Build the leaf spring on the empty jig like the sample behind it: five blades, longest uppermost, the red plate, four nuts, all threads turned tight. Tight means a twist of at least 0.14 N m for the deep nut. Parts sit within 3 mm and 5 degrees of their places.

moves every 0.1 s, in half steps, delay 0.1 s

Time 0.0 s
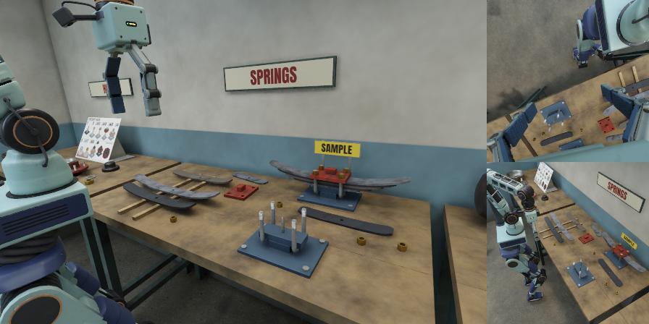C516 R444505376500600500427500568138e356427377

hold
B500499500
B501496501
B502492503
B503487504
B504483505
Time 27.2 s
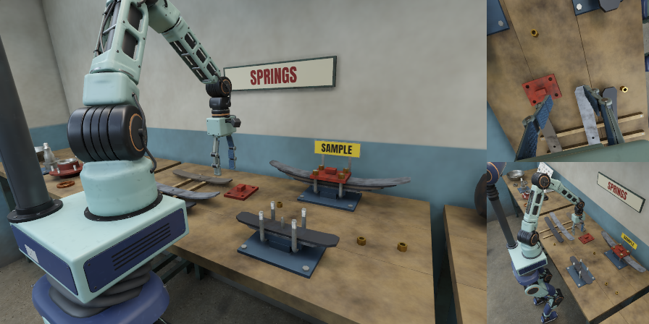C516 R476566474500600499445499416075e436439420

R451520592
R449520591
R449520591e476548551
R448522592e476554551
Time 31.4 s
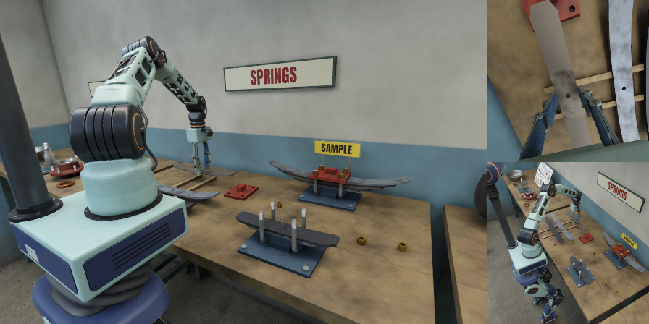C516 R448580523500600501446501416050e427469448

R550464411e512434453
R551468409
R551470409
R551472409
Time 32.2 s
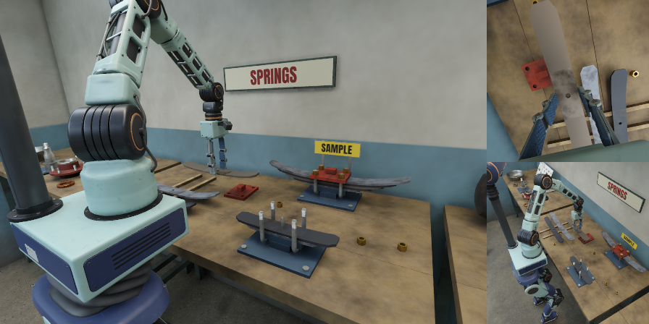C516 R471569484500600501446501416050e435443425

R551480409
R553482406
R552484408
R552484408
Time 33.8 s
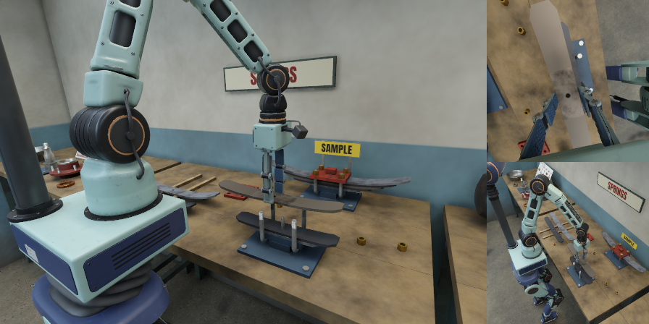C516 R516563403500600501446500416050e456429393

R513502480
R503498495
hold
hold
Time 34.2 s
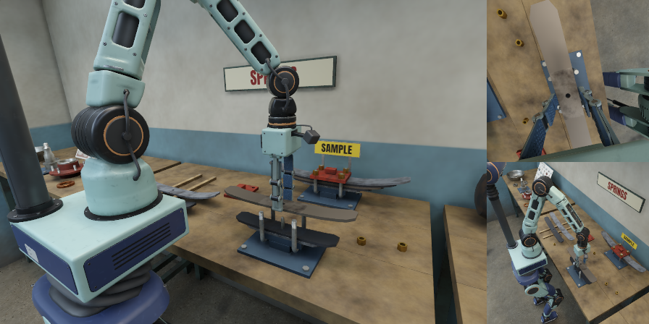C516 R519564397500600500445500416050e459430393

hold
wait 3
R500500500500502500500
R500508500
R498512499
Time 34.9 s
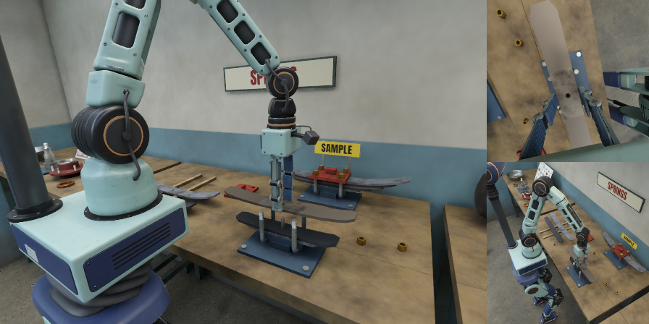C516 R519565397500600500445500417050e459430394

R499514497
R501522498
R500530500
R498534499
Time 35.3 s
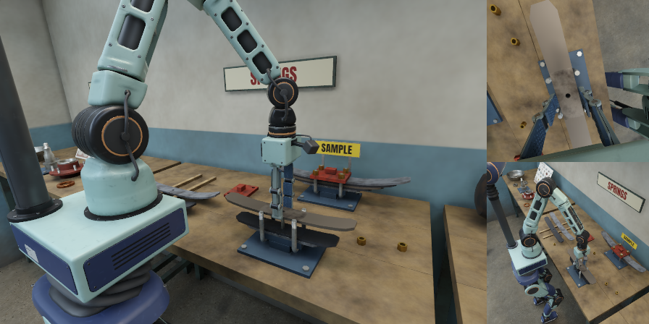C516 R519571397500600500445500417050e463432396

R497534498
R498528499e523520516
R500520500
R500508500
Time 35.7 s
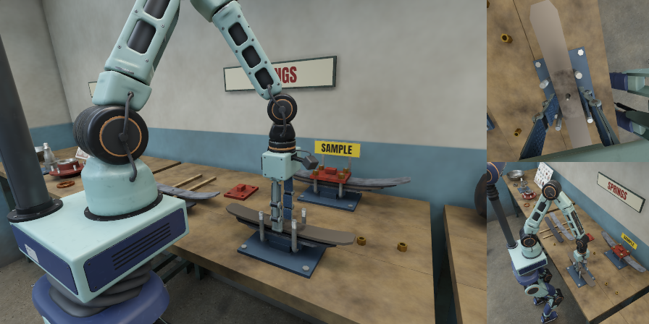C516 R519578397500600500445500417050e469436399

hold
hold
R500500500500500500525
hold
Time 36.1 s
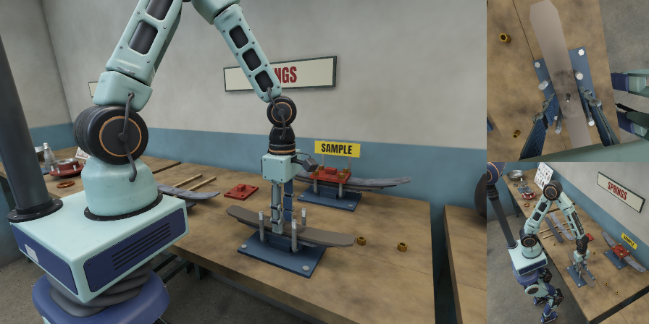C516 R519580397500600500445500417050e470437400

hold
hold
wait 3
R500498500
R500492500
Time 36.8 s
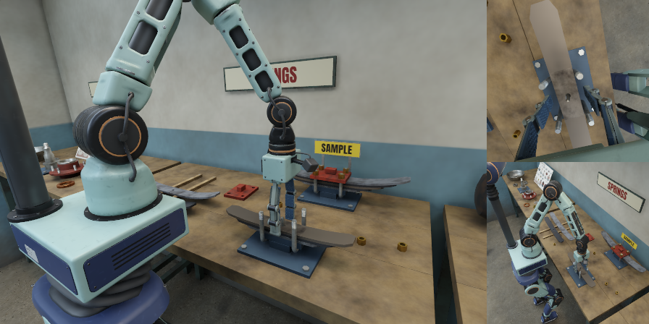C516 R519580397500600500445500417075e470437400

R500482500
R500464500
R500444500
R495436509
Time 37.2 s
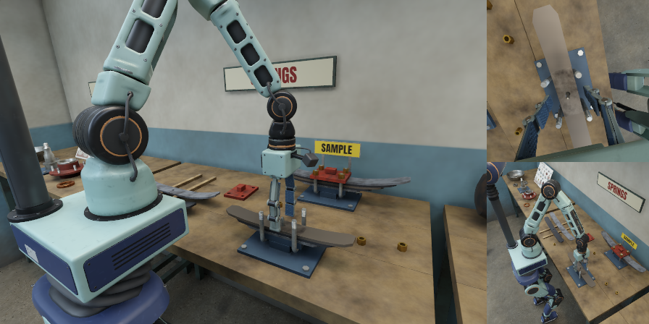C516 R519576397500600500445500417075e467435399

R484446523
R468460544
R450474566
R439484577
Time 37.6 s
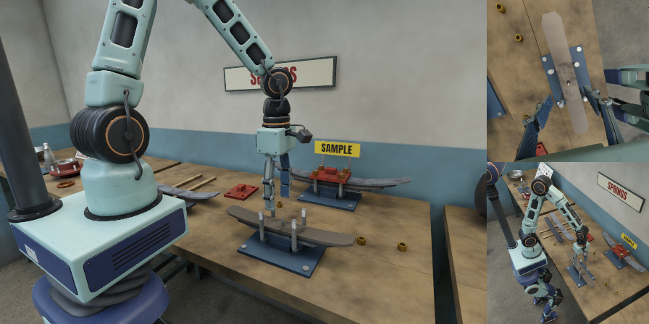C516 R516564402500600500445500417075e456430394

R434492581
R429496581
R428500580502502501500
R425502576e469498512
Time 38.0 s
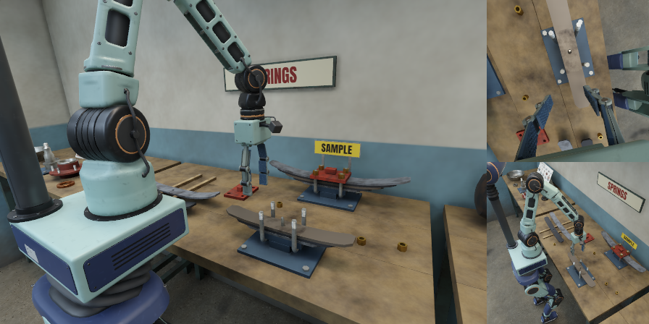C516 R501561419501600499445500417075e447427393

R425504573
R421504571
R421506567
R417508566
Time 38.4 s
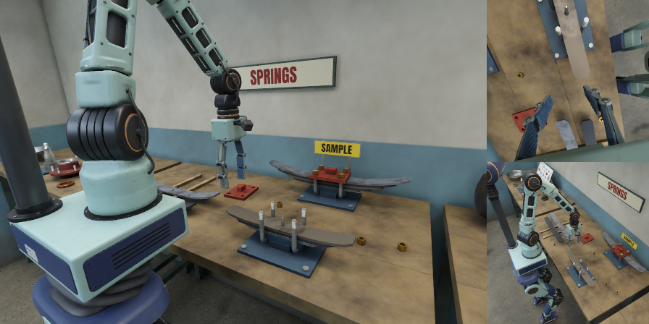C516 R484562436501600500444500417075e441427396

R418508565
R415508563502502501500
R415510558
R412512556
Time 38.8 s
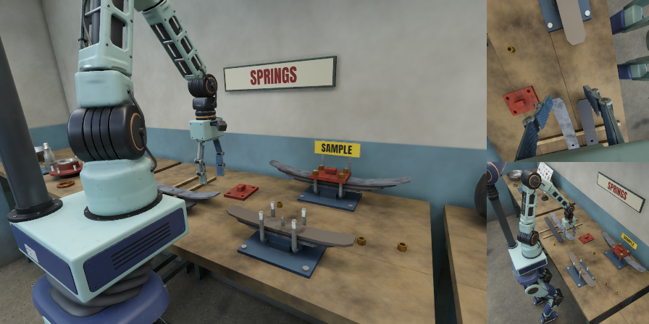C516 R466564450501600500443500418075e435429400

R411512553e462514531
R409514552499500502500e457516532
R409516550
R407518548
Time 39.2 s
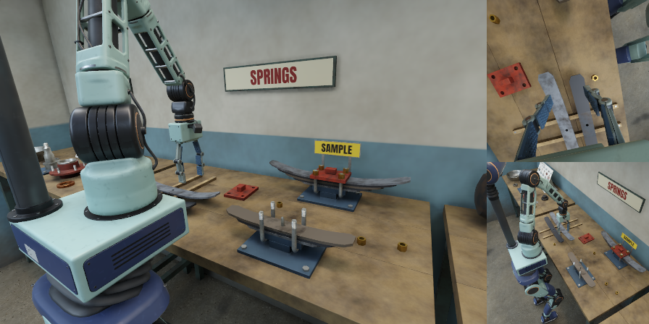C516 R446567462500600500443500418075e427432407

R406520546
R406524543502502501500
R407528541
R413532538e451532531
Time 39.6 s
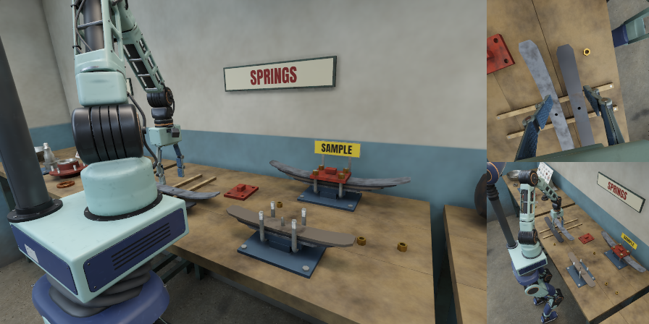C516 R425571473500600499442500418075e418437414

R422536532
R441536523
R468530513
R489518507
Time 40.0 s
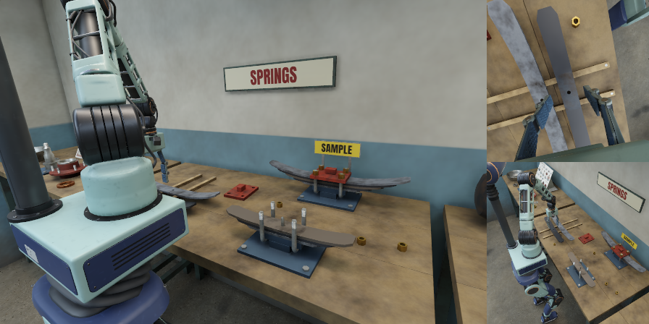C516 R408579480500600499442500418075e408444421

R496508502
hold
hold
hold
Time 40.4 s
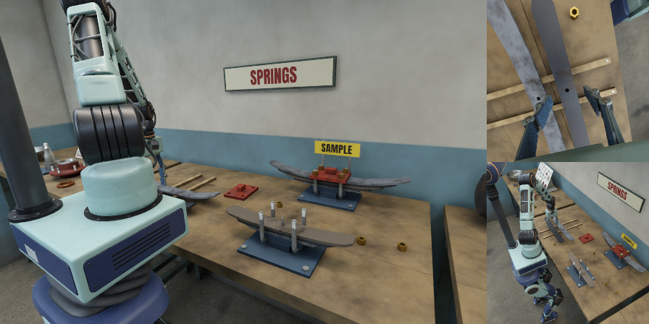C516 R406582481500600500442500418075e407446423

hold
R501510503500500500488
R501522506
R500536504
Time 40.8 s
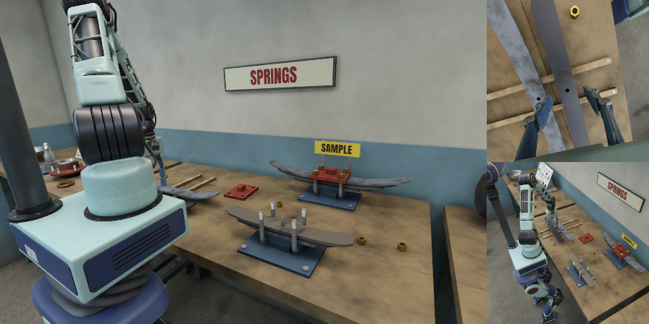C516 R406582481500600500442500418074e407446423

R499544502
R500538500
R500528500
R500514500
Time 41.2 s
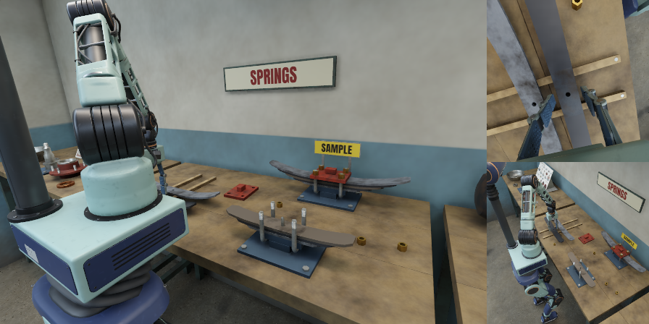C516 R406591481500600500442500418063e406451428

hold
hold
R500500500500500500460
R500500500500500500460
R500500500500500500460
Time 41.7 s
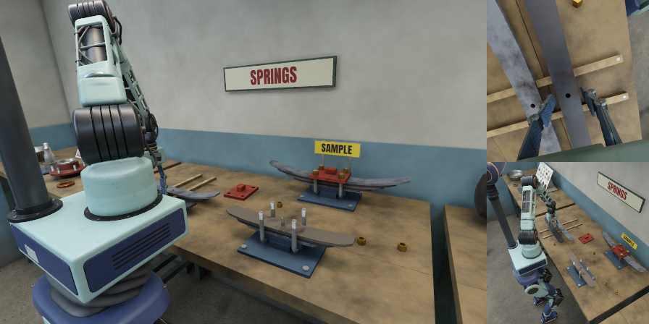C516 R406592481500600500442500418062e406452429

R500498500500500500460
R500500500500500500490
R500500500500500500490
R500498500500500500490
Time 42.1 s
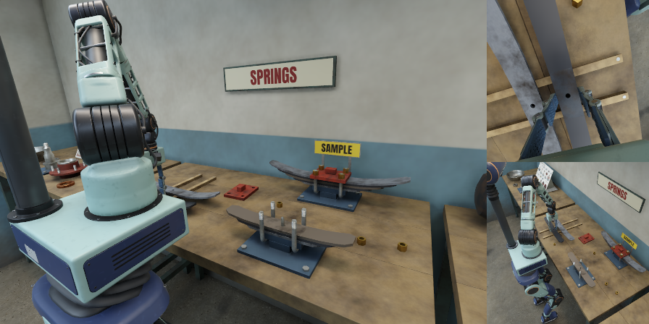C516 R406592481500600500442500418050e406452430

R500488500
R504472498
R518444494
R534426486
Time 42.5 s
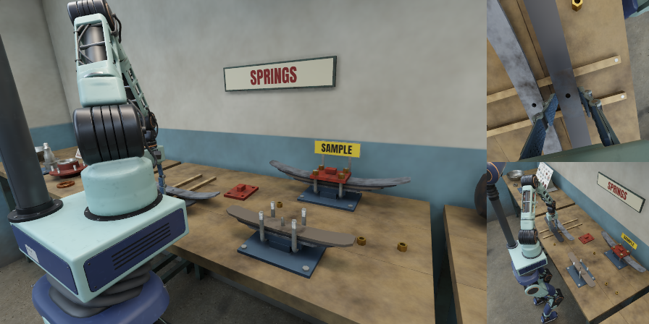C516 R407589481500600500442500418050e406451428

R557418476e531448449
R573428465500500500500
R582446459
R589458454
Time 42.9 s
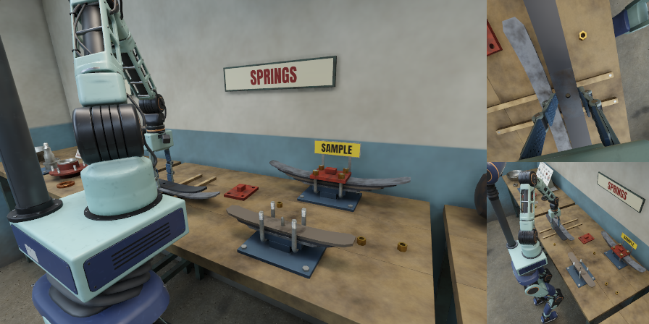C516 R420575475500600500443500418050e414440418

R591464455
R590470452500500500500
R590474449
R590476449498500499500
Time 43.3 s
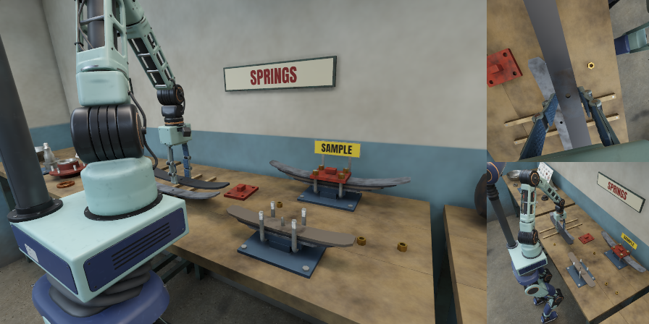C516 R440569464499600501443500418050e425433409

R591480448
R590482445
R587482443e524490472
R586484440e522492476
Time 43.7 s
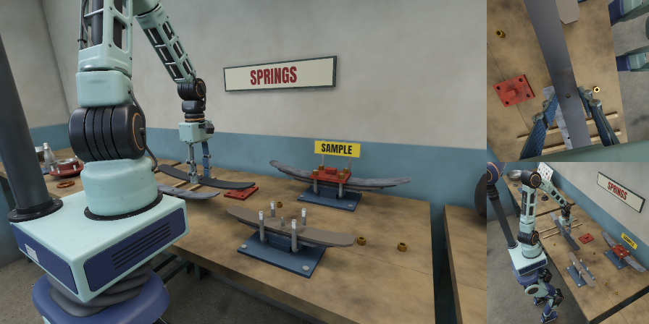C516 R460565452499600500444500417050e433429402

R584486439499500497500e524496477
R583486438e524498477
R580488434e524498480
R580490431e527500483
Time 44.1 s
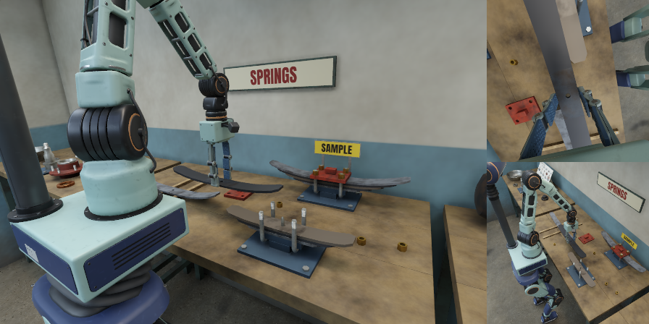C516 R477564441500600500444500417050e439428397

R580490431500500500500e527500486
R578488430e526502488
R577490428e529502492
R575492424e529504494
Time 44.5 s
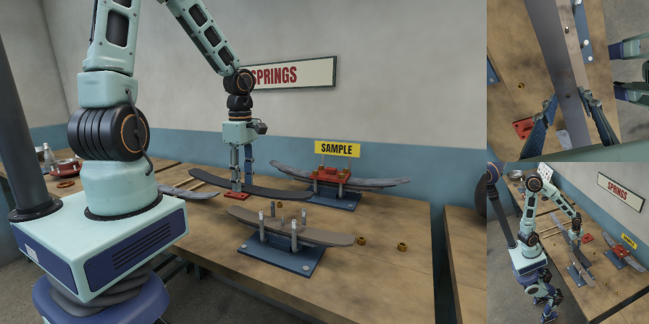C516 R496563423499600501445500417050e445427394

R570494424e531506496
R569496422499500497500e534508498
R563498428e534510498
R553500436e533510499
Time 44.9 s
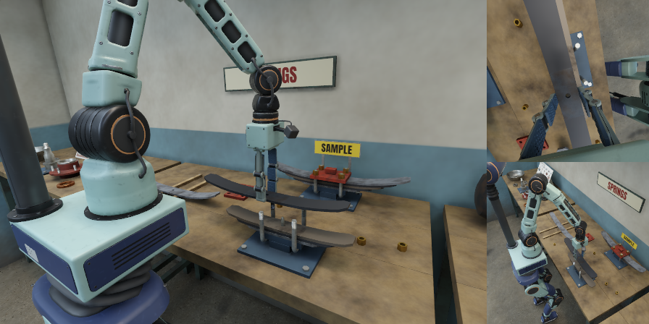C516 R512563406499600501445500416050e453429394

R538500453e526510500
R521500473e516508501
R509498489e506504501
Re503500499
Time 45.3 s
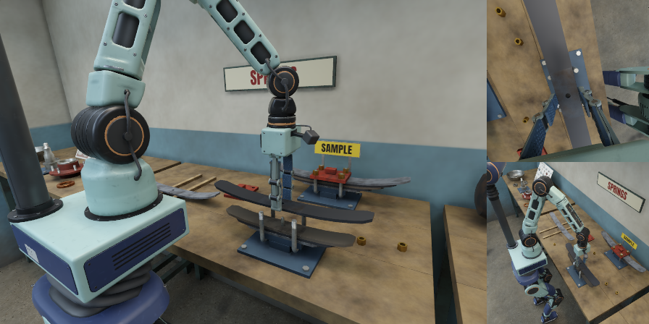C516 R519564397499600501445500417050e459430394

hold
hold
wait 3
R498500499
R498510499
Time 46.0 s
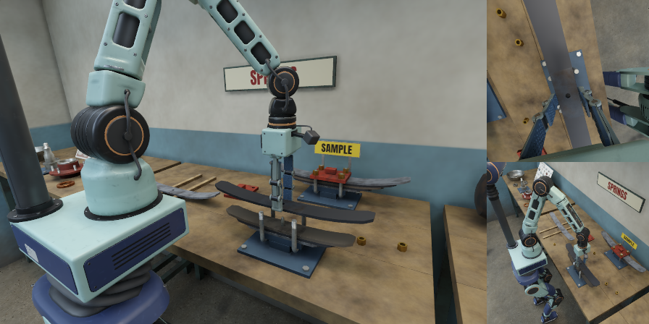C516 R519565397500600500445500417050e459431394

R498516499
R499520497
R498530499
R498538499
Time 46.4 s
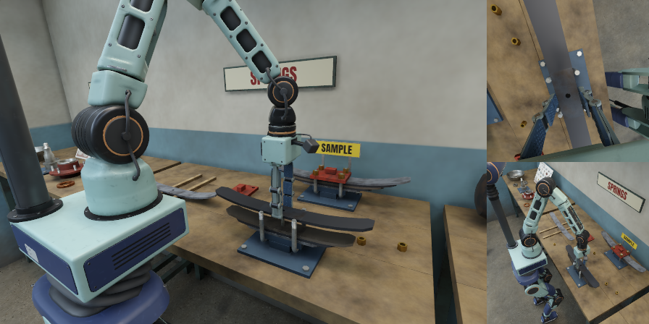C516 R519570397500600500445500417050e462432396

R500534500
R500522500
R498508499
hold
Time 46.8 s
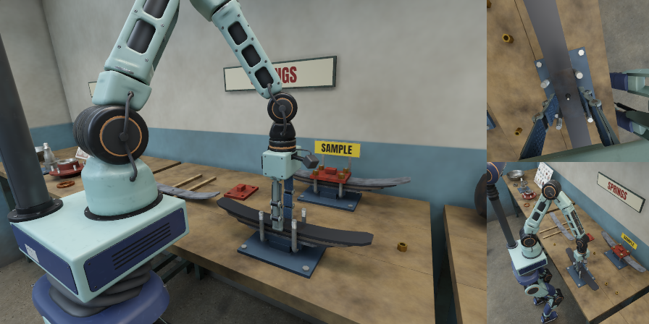C516 R519578397500600500445500417050e469436399

hold
hold
R500500500500500500525
hold
hold
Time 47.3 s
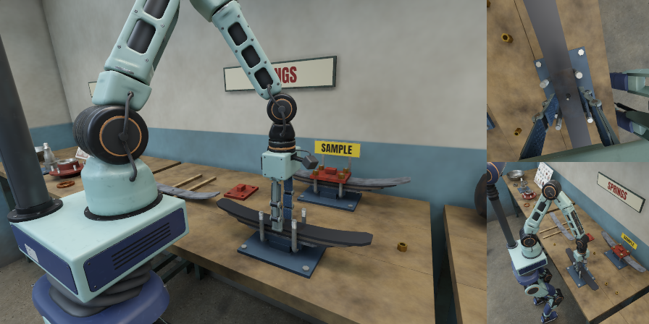C516 R519578397500600500445500417053e469436400

hold
hold
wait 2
R500498500
R500492500
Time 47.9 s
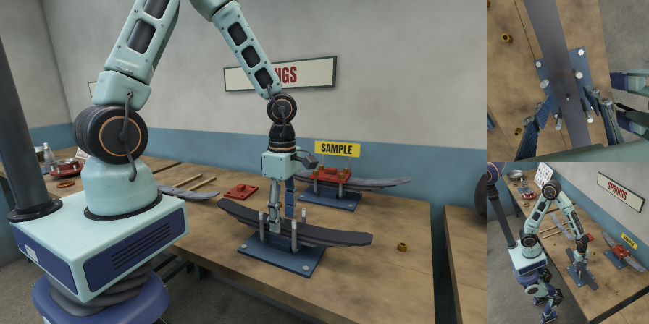C516 R519578397500600500445500417075e469436399

R500480500
R498462503
R496442507
R484436523
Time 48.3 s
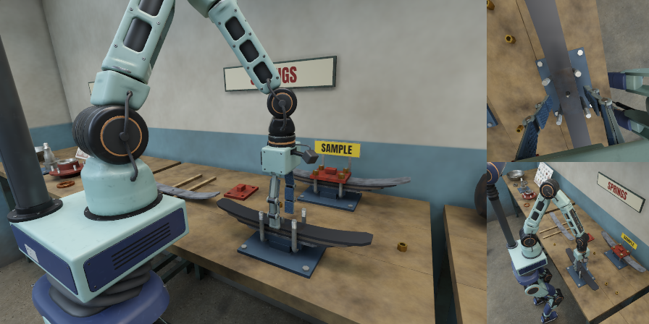C516 R519574397500600500445500417075e465434398

R465444546
R448462566
R439478580
R432488587
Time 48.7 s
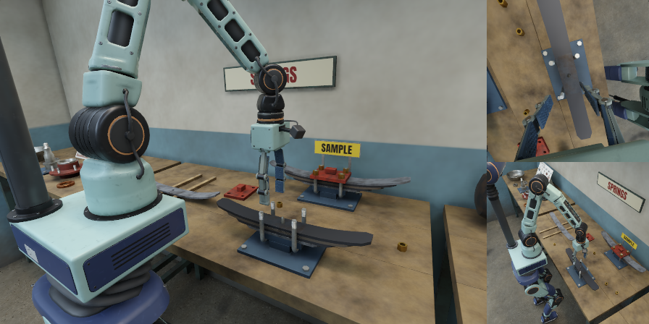C516 R512562406500600500445500417075e453428392

R431496586
R430502584
R430504584e473502521
R427506584e472506527
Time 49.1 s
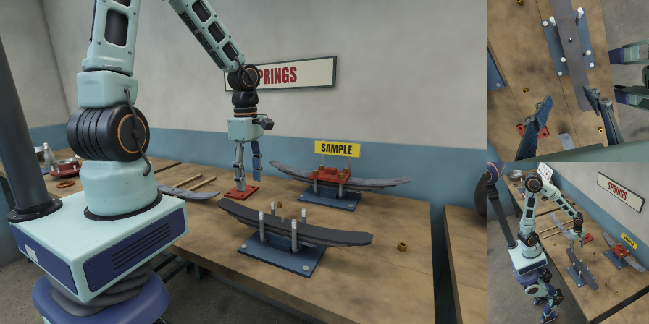C516 R497561425500600500445500417075e445427393

R424510582
R424512578
R425512576
R424514578
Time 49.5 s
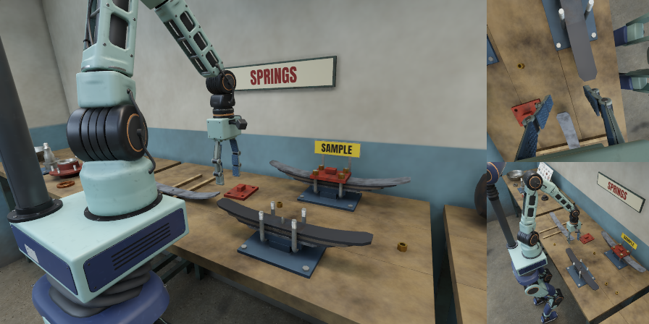C516 R480563443500600500445500417075e439429399

R422516577
R422518574500500500500
R421518571
R420520573e461524544
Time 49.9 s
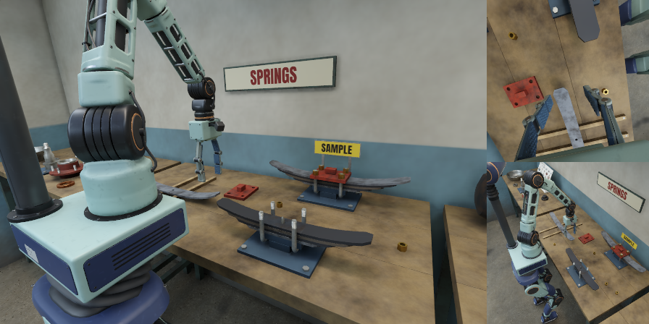C516 R463566460501600499445500417075e433432408

R420522573e460528546
R418524572e461530544
R420524569e462532543
R420524569e462536543
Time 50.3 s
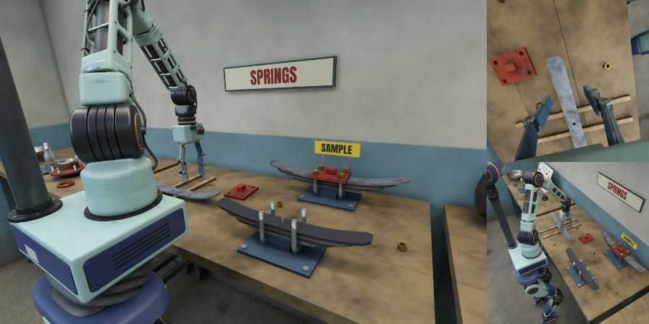C516 R445571477501600499445500417075e424438419

R418528569e460540541
R420530566e460542541
R431530559e465542537
R445526548
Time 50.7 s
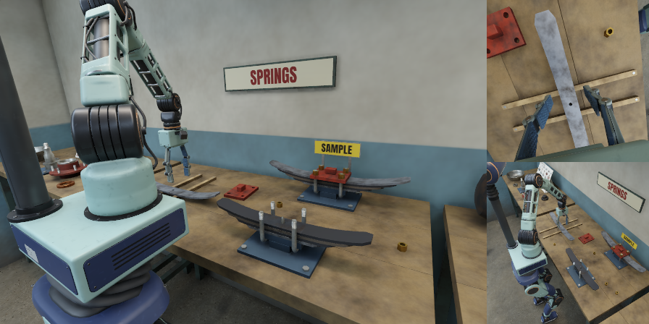C516 R427577491500600499445500417075e415448428

R462522531
R481514516
hold
hold
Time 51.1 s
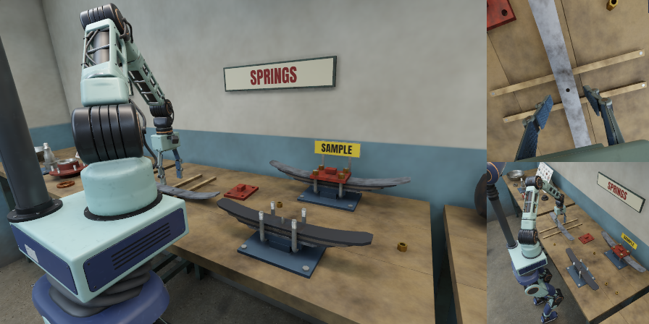C516 R418581499500600499445500417075e411454434

hold
hold
hold
R500510500500500500488
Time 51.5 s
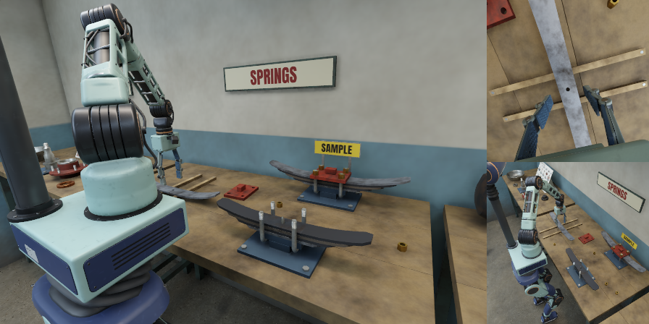C516 R418582499500600500445500417075e411454434

R501520498
R501534498
R501542498
R500536500
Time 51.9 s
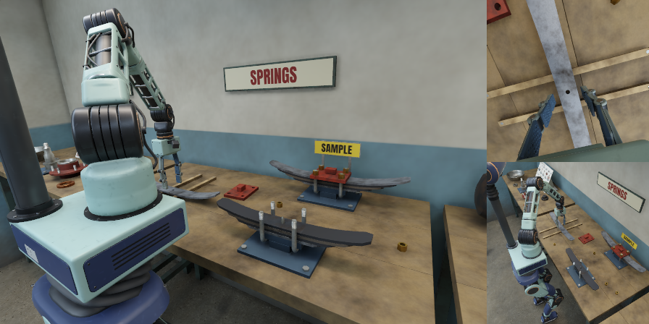C516 R418587499500600500445500417063e411456435

R500526500
hold
R500504500
hold
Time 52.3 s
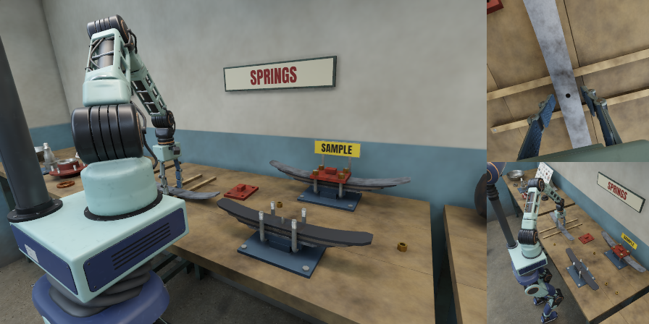C516 R418592499500600500445500417063e411459438

hold
R500500500500500500460
R500500500500500500460
R500500500500500500460
R500500500500500500460
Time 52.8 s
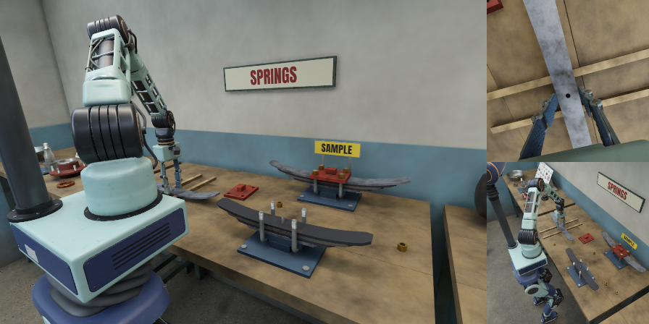C516 R418592499500600500445500417050e411459438

R500500500500500500490
R500500500500500500490
R500498500500500500490
R500488500
R504472498
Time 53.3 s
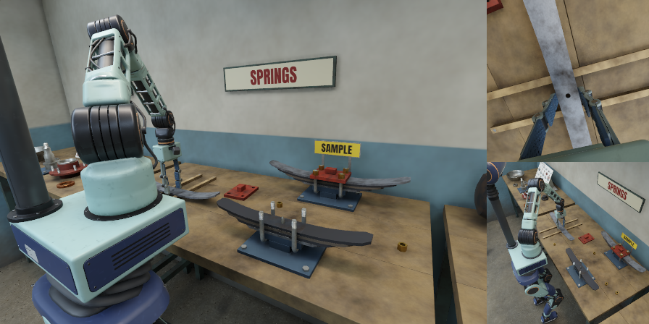C516 R418592499500600500445500417050e411459438

R515444488
R530424474
R549418458e522440448
R563428443
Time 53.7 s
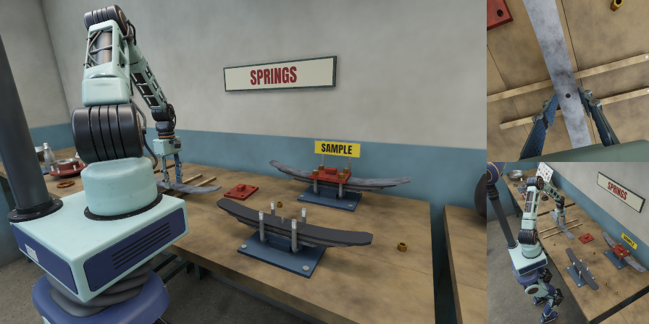C516 R421584496500600500445500416050e413453433

R569444434
R573456430
R574464433
R576468429
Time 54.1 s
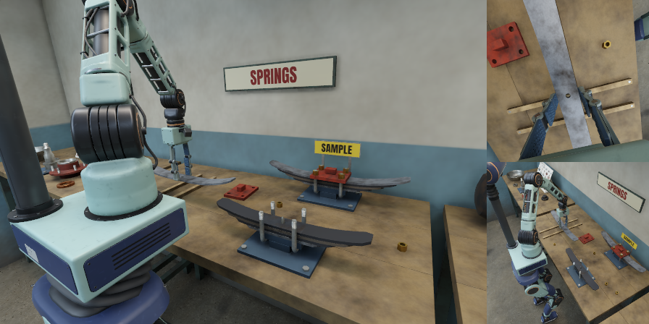C516 R436572482500600501445500416050e421440421

R577470428
R574474428e526476457
R576476429
R575478427
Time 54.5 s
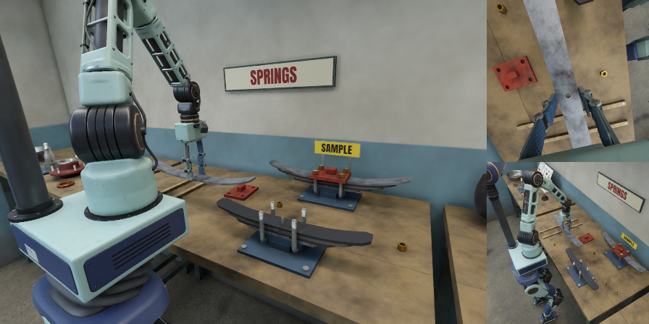C516 R453567467500600500445500416050e429433411

R577480425
R577484425
R573484427
R574484426
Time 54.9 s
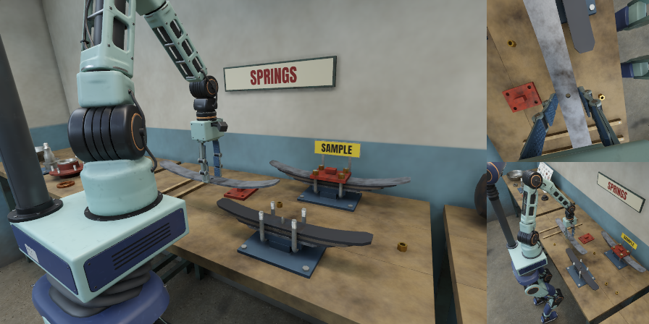C516 R470564450500600500445500416050e436429402

R574486426
R575488424
R575490424
R572490425
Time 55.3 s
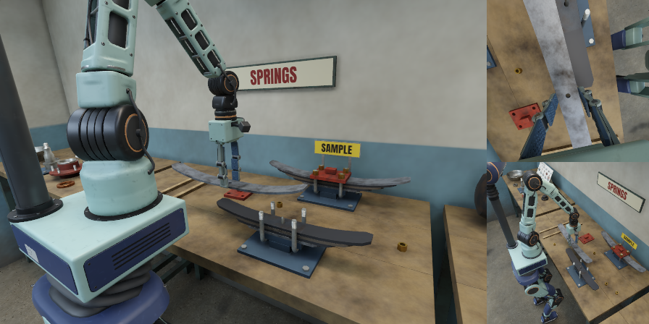C516 R486563434500600500445500416050e442427395

R571490422
R571492422e524506499
R570494424500502500500
R570494424
